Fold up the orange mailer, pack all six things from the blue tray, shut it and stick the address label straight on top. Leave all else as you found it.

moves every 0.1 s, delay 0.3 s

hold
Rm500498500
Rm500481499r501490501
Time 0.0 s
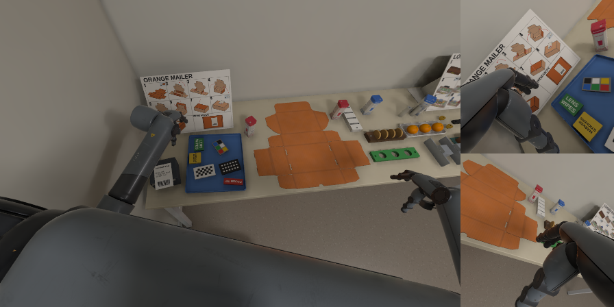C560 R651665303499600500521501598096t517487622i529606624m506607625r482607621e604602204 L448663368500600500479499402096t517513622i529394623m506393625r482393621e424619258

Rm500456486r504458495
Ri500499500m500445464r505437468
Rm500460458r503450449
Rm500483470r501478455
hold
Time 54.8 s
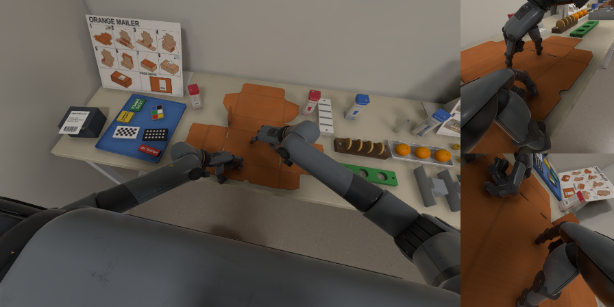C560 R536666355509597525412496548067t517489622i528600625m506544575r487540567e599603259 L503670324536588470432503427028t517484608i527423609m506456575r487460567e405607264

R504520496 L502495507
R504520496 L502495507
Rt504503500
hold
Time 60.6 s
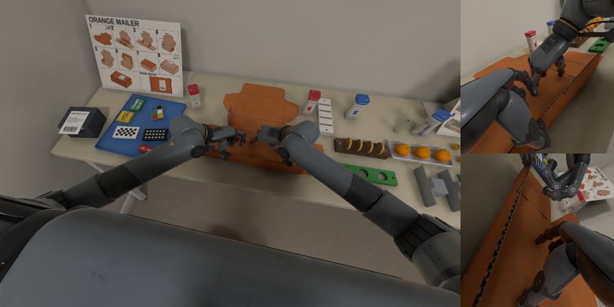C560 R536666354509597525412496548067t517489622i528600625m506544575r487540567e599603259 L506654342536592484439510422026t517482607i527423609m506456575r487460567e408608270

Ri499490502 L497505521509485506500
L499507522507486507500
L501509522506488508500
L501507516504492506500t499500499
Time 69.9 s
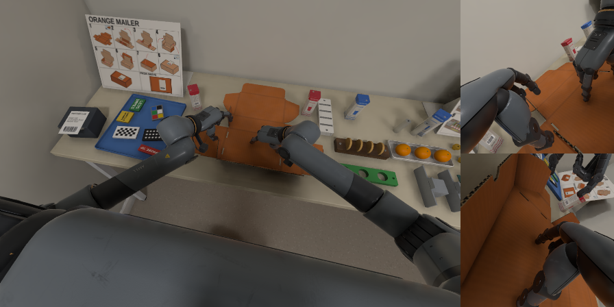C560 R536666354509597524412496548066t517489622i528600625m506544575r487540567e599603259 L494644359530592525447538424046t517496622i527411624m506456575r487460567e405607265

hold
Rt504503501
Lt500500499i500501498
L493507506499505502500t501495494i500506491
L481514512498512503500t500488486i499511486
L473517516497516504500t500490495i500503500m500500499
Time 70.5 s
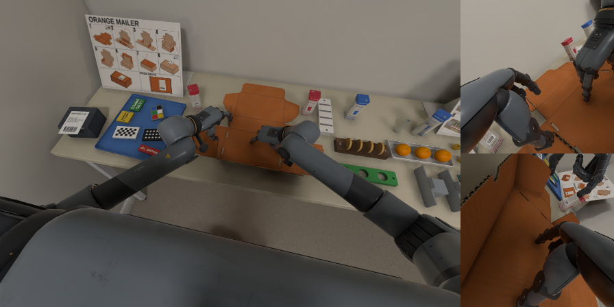C560 R536666354509597524412496548067t517489622i528600625m506544575r487540567e599603259 L494644359530592525448537423046t517496622i527412623m506456575r487460567e405607265

L471518518497516505500t500502499i500498500
L470518517498515506500t500500496i500503495
L468518516499513507500t500499494i500503493
L463518516501509510500t500497495i500503495m500500501
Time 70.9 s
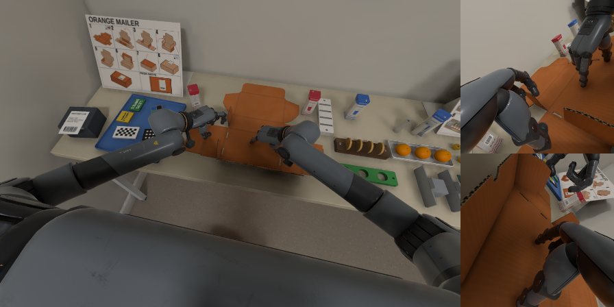C560 R536666354508597524412496548066t517489622i528600625m506544575r487540567e600603259 L485650364528595516431532435033t517487614i527418617m506456575r487460567e394589280

L460520515504506513500t501495500i500504499m500500499r500500499
Rt503502500 L460522512506505514500t500500499i500500499m500501500
L462522511507504514500t500500499i500500499m500500501r500500501
L474516508505502511500m500500501r500500501
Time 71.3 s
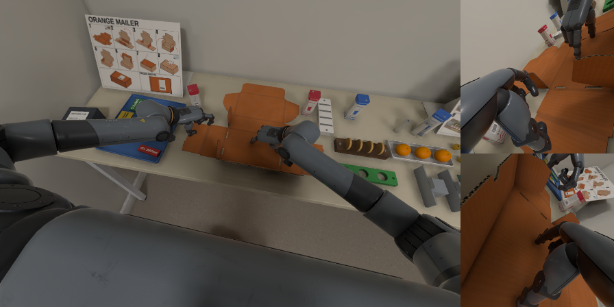C560 R536666354508597524412496547066t517489622i528600625m506544575r487540567e599603259 L468658369517597515419523447028t517485609i527424609m506456575r487460567e392568294

L489508504
hold
hold
hold
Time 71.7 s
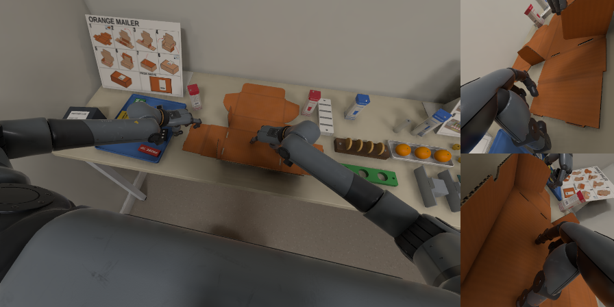C560 R536666354508597524412496548067t517489621i528600625m506544575r487540567e599603259 L457664372504597522414514451028t517484608i527424609m506456575r487460567e391569293

hold
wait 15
L501510502
L503518501
L503518501
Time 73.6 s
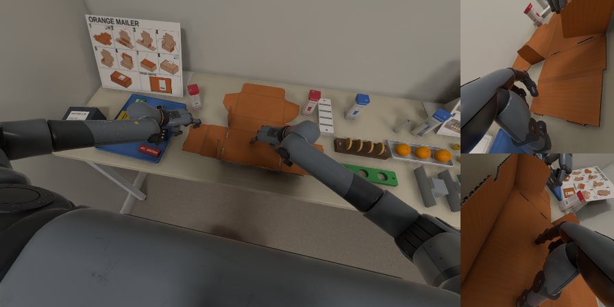C560 R536666354508597524412496548067t517489621i528600625m506544575r487540567e599603259 L457664372504597522414514451028t517484608i527424609m506456575r487460567e391569293

L502512502
L500507502
hold
hold
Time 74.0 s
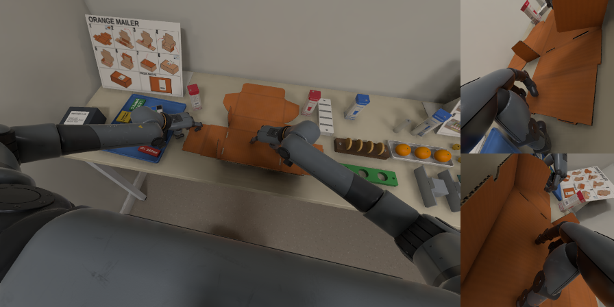C560 R536666354508597524412496548067t517489621i528600625m506544575r487540567e599603259 L458669372504597522414514451028t517485608i527424609m506456575r487460567e393573293

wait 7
Lt500501501
hold
hold
hold
L504504500
L508503499
L511503498
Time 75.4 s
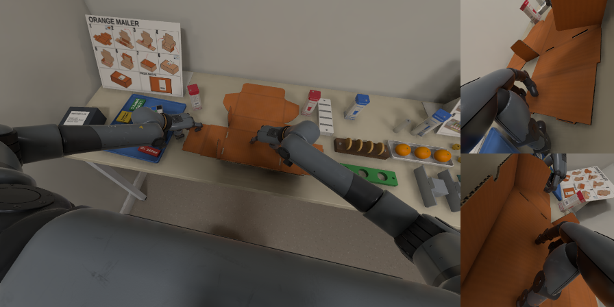C560 R536666354509597524412496548067t517489621i528600625m506544575r487540567e599603259 L457669372503598522414514451028t517484608i527424609m506456575r487460567e393573293

L510503499
L507501500
L504498501t502500500
L504496501
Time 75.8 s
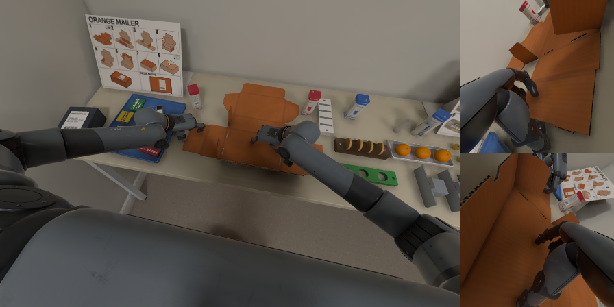C560 R536666354509597524412496548067t517489621i528600625m506544575r487540567e599603259 L461669371503598522414514451029t516485608i527424609m506456575r487460567e394577292

L503496501t503499499
L499498502
L495500503t503498499
L495505503
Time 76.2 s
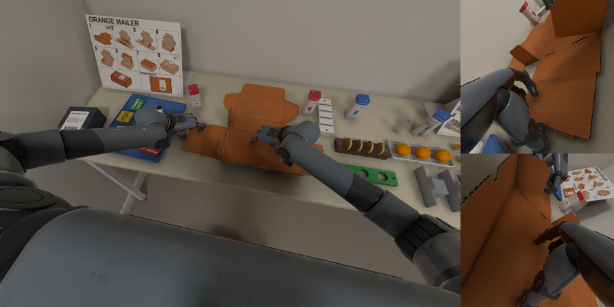C560 R536666354508597524412496548067t517488621i528600625m506544575r487540567e599603259 L461668371503598522414514451030t516486609i527424609m506456575r487460567e393576291

L498510503
L503508502t499500500
L505504501
Rt504503501 L506503500
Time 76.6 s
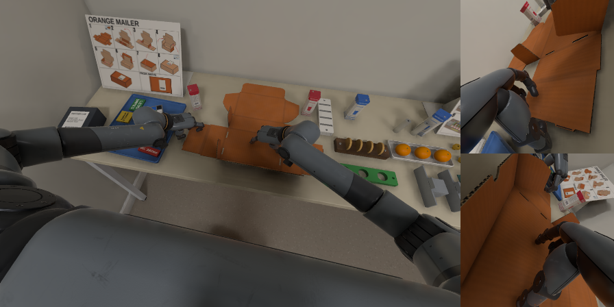C560 R536666354508597524412496548067t517489621i528600625m506544575r487540567e599603259 L459669371504598522414514451028t519484608i527424609m506456575r487460567e393575292

L507501500
L506495500
L506489501
L505490501
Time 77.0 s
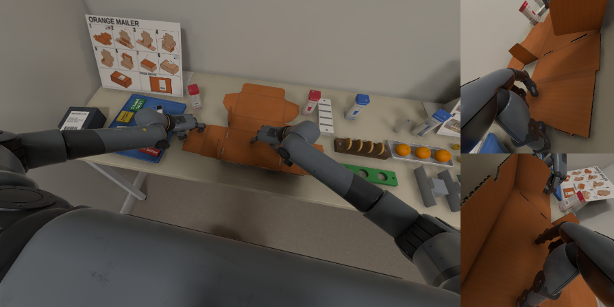C560 R536666354508597524412496547067t517488621i528599625m506544575r487540567e599603259 L461669371503598522414514451028t516485608i527424609m506456575r487460567e394577291

hold
Lt503498499
hold
Lt504498499
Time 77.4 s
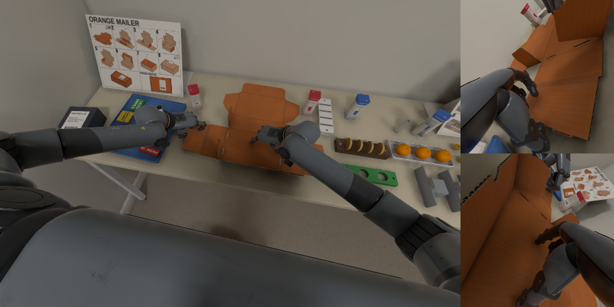C560 R536666354508597524412496547067t517488622i528599625m506544575r487540567e600603259 L462666371503597522414514451029t515485608i527424609m506456575r487460567e393575291

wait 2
Lt504498498
hold
Lt504498498
Lt504498499
Lt505499499
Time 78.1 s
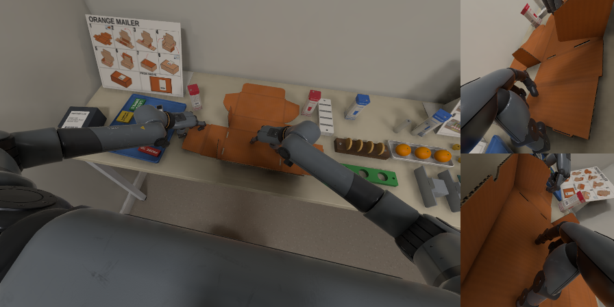C560 R536666354508597524412496547067t517488622i528599625m506544575r487540567e600603259 L461666371503597522414514451028t516485608i527424609m506456575r487460567e393575291

hold
hold
hold
L506493501
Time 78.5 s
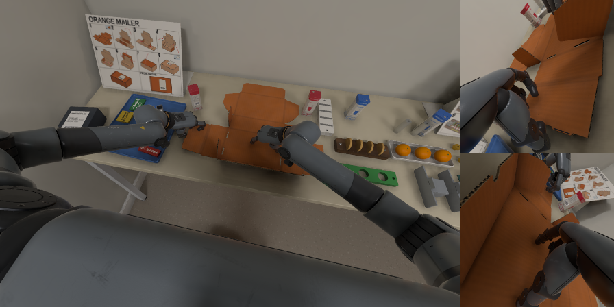C560 R536666354508597524412496547067t517488622i528599625m506544575r487540567e600603259 L461666371503597522414514451028t517484608i527424609m506456575r487460567e393575291

L508484500
Rt503503501 L511480500
L513482499499500500500
L515484498497502499500
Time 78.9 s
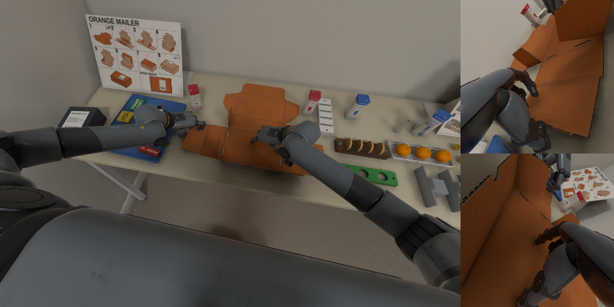C560 R536666354508597524412496547067t517488622i528599625m506544575r487540567e600603258 L462663371503597522414514451028t518484608i527424609m506456575r487460567e392573291

Rt503504501 L517486498495504498500t502499499
Rt503503501 L518490498492507498500
Rt503503500 L519492497491510499500t502500500
L518494495492513501500t501501500
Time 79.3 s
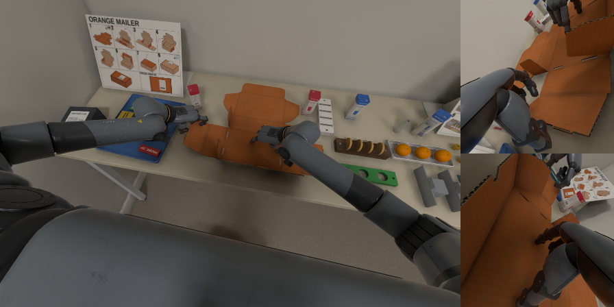C560 R536666354508597525412495547066t517489622i528599625m506544575r487540567e600603259 L466655370504598520413513453027t519484607i527424609m506456575r487460567e392568293

L517496493494516502500e511493515
Rt503504501 L517498492497517504500e510498512
L517500492501517505500e509500510
L513505495504516505500t500501500e508503508
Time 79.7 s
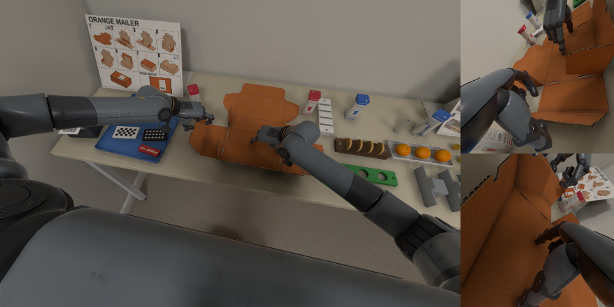C560 R536666354508597524412496547067t517489621i528600625m506544575r487540567e599603259 L472652368507599509406509466027t519484607i527424609m506456575r487460567e396561302

Rt504504501 L508508497505516504500e506505505
L506503498506516503500e504504503
L505495499506515503500
L504495500503509502500t499500500
